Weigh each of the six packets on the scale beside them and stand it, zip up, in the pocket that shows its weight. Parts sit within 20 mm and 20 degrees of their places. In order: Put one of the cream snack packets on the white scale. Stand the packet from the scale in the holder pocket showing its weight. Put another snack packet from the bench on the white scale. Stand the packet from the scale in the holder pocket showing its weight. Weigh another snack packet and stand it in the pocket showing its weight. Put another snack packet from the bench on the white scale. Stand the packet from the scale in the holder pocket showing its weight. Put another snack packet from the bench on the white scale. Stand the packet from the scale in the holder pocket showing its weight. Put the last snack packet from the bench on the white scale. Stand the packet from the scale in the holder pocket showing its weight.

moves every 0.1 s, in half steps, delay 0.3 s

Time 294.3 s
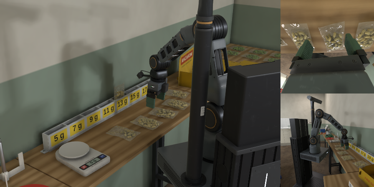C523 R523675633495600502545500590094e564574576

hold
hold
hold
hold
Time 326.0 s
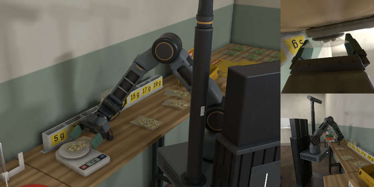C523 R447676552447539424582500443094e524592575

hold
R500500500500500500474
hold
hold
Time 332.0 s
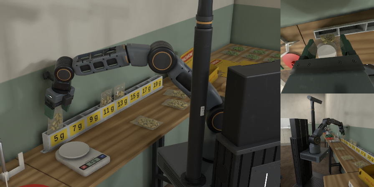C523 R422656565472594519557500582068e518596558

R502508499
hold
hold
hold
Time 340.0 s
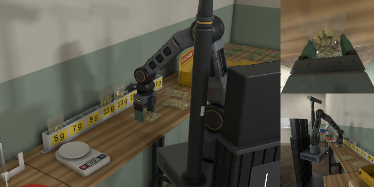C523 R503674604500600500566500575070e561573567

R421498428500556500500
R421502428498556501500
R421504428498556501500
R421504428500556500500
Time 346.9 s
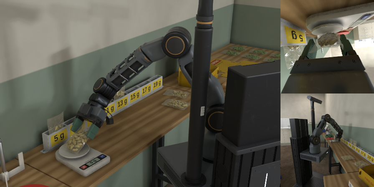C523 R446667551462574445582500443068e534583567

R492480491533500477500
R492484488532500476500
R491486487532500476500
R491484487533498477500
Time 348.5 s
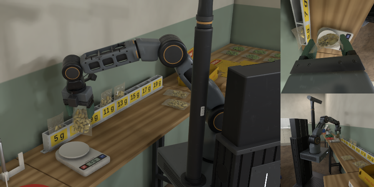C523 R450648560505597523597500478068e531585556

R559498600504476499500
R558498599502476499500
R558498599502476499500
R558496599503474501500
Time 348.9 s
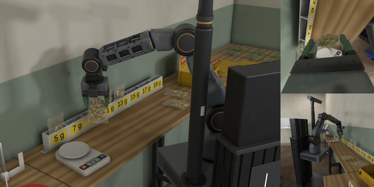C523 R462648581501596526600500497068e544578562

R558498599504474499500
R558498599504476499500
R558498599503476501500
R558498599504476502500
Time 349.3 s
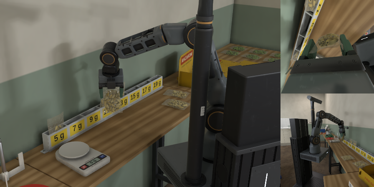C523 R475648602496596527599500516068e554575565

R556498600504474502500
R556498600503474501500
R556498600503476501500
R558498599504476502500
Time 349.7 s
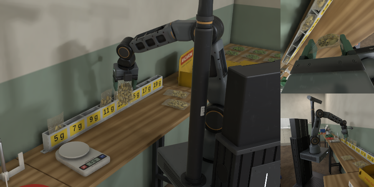C523 R487647623489595528594501534068e561574568

R558498599504476502500
R556498600503474501500
R556500600503474501500
R556500600504474502500
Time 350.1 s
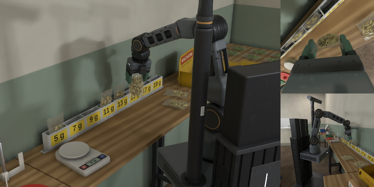C523 R499647644483595528587501550068e563574572

R555498601504474502500
R539498599503472501500
R515500596503468501500
R491500582503468501500
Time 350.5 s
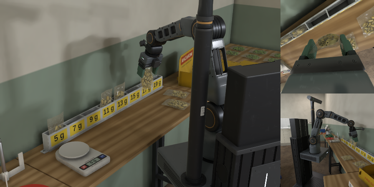C523 R511647665477594526576501565068e562576582

R475500559503474501500
R474500533503484501500
R484500511
R496500501500498500500
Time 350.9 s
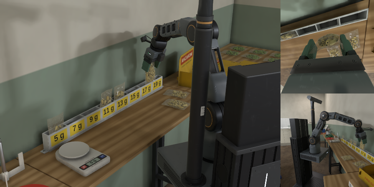C523 R510647682472594521560500580068e559583596

hold
hold
R493500505505500507500
R486506507508500512500
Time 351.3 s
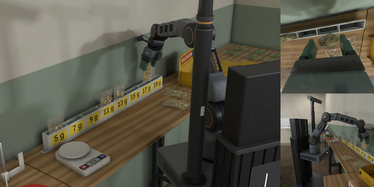C523 R508647684471593520557500582068e558585598

R484530509509500513500
R486556507508502512500
R493570505
R498568501502500503500
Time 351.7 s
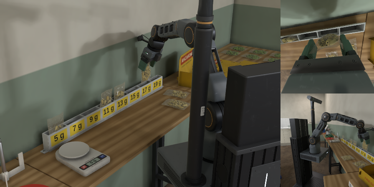C523 R506649685465590524557500582068e558585598

R500556500
R503538501500500500518
R502518499
R500506500
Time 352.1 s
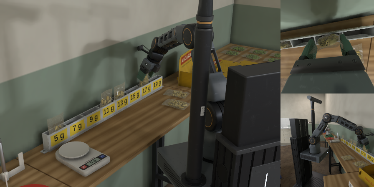C523 R505663686462589527557500582068e556587601

hold
hold
hold
hold
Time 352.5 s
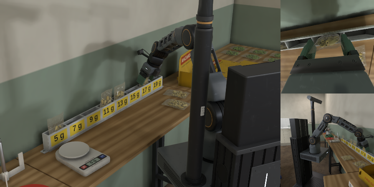C523 R505666686462589526557500582083e556588602

hold
R520492486497500495500
R540486473493500490500
R564480463490498485500
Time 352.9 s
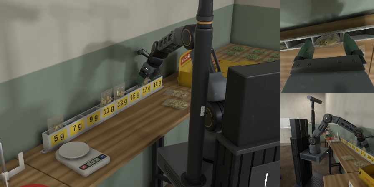C523 R505666686462589526557500582086e556588602

R582480463488496482508
R596494488484494477500
R599514517482490474500
R595536536483486475500
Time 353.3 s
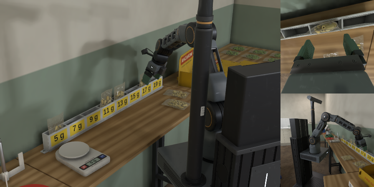C523 R517662679471593520556500583086e561583597

R592548542486486476500
R583556540487488477500
R574558537488488479500
R559548530493490483500
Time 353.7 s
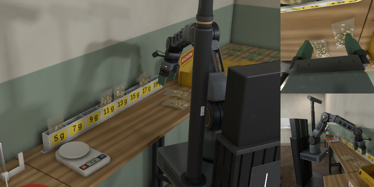C523 R537668685487599507549500587094e564588605

R542536519497494488500
R521520510497496492500
hold
R500500500500500500500
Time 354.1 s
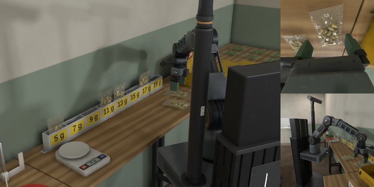C523 R550678691499600501543500590094e565595614

hold
R498502501
R489512505
R480524509
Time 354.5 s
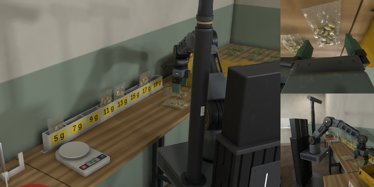C523 R551679692500600500542500591094e565596615

R481534508
R491536504
R497530499
R499518498
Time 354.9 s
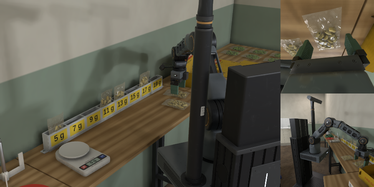C523 R548683693500600500542500591094e564599617

R500508500
hold
hold
R500502500500500500477
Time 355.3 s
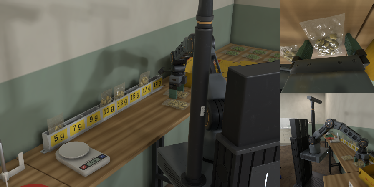C523 R548687693500600500542500591093e563601619

hold
hold
hold
hold
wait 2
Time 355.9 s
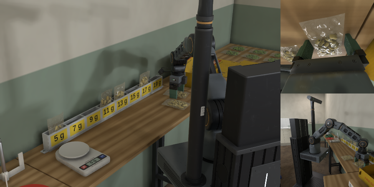C523 R548687693500600500542500591083e563601619

R500502500500500500497
hold
hold
R500488500
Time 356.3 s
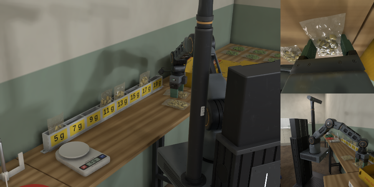C523 R548687693500600500542500591068e563601618

R500466500
R490440490500504500500
R478424471500510500503
R461432447500518500500
R447456427500526500500
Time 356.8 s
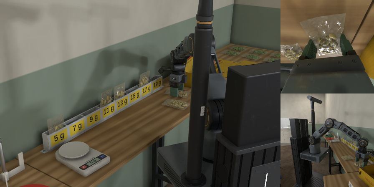C523 R548683693500600500543500591068e564598616

R437478415500530500500
R433490410500530500503
R435494409498532501497
R435496409498532501500
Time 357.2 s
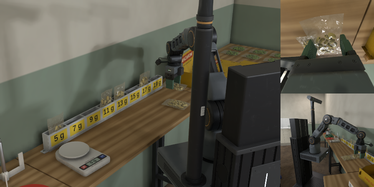C523 R540671683500600501553499585068e562590607

R435496409498532501500
R434498407499532498500
R435500412499532498500
R433500410498532501500
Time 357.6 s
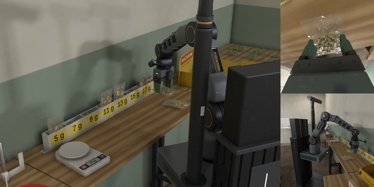C523 R525670661500600501573500568068e558581592

R435500412498532501500
R433500410500532500500
R433502410500530500500
R435500409498532501500
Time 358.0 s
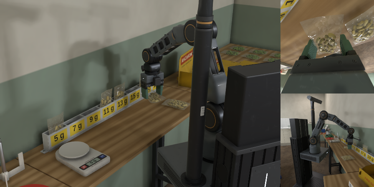C523 R511670642500600500587500549068e556578583

R435500409498532501500
R433500410500532500500
R432502411500532500500
R432502411498532501500
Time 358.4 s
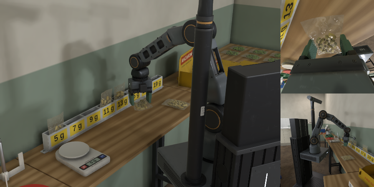C523 R497670622500600500596500528068e553577576

R433500410499532503500
R433500410499532503500
R432502408500532500500
R432502411500532500500
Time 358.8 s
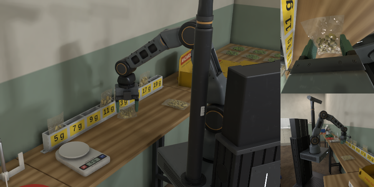C523 R483670603500600500600500505068e548577571

R432500411498532501500
R432500411498532501500
R431502409498532501500
R432502408500530500500
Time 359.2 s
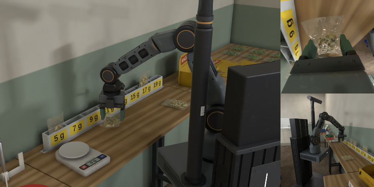C523 R471670586500600501599500484068e543579568

R435500412500530500500
R437502415498530501500
R445502426498526501500
R458500442500522500500
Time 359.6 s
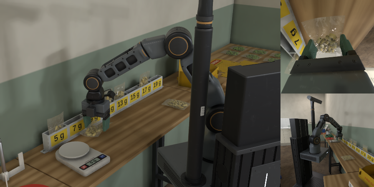C523 R457670567500600501592500462068e533584562

R472500463501514502500
R487500485
hold
R500500500498500501500
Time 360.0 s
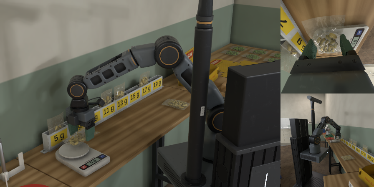C523 R445670550501600501583500444068e523591556

hold
hold
hold
R500514500
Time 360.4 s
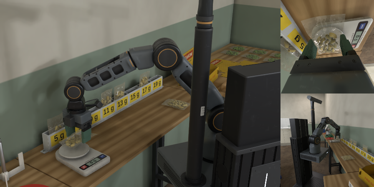C523 R444671549500600500582500443068e523591555

R500526500
R503532501
R503528501
R500520500
